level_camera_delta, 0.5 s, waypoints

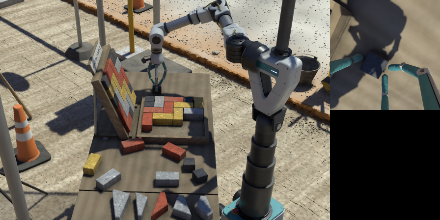R -42 1400 2241, 0 100 0, 2 0 100, 51, tips 0 -65 199, 13 8 199, -13 7 199. Base. Camera 2288, 0 58 82, 100 0 0

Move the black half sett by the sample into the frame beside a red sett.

R500510500500500501499t500500500i501500500m500500500 B500500500
